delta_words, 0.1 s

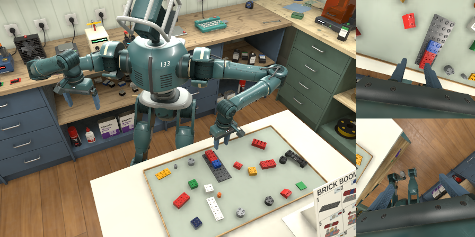R -398 673 807, 0 100 0, -98 0 18, 110. L 175 867 753, -1 100 -1, -87 -1 -49, 42. Base. Camera 958, -1 68 73, 100 2 0

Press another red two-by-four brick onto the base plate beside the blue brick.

R right 0 tipaway 0 L right 54 away 17 ccw 9 open 2 B500500500
